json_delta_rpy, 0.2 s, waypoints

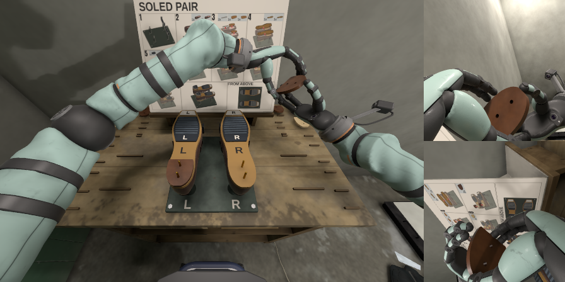R 543 -192 250, 28 66 70, 75 30 -59, 56, tips 13 7 104, 18 74 105, 3 76 105. L 555 -179 253, -29 -65 -70, -47 73 -49, 66, tips 13 -1 104, 17 -79 106, 3 -79 105. Base. Head 0 33. Camera 237 -2 420, 64 0 -76, 0 -100 0

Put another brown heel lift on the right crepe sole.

{"right": {"position": {"x": 0.0, "y": 0.1, "z": 0.0}, "grip": 0.51, "thumb": {"thumb_x": 0.9, "thumb_y": 15.1, "thumb_z": -1.0}, "index": {"index_x": -0.3, "index_y": -10.3, "index_z": -0.1}, "middle": {"middle_x": 0.2, "middle_y": -4.9, "middle_z": -0.4}}, "left": {"position": {"x": -0.4, "y": 0.6, "z": -0.4}, "grip": 0.72, "thumb": {"thumb_x": 0.0, "thumb_y": -5.3, "thumb_z": 0.0}, "index": {"index_x": 0.0, "index_y": 3.8, "index_z": 0.0}, "middle": {"middle_x": 0.0, "middle_y": 4.9, "middle_z": 0.0}}, "head": {"pan": -0.2, "tilt": -0.2}}
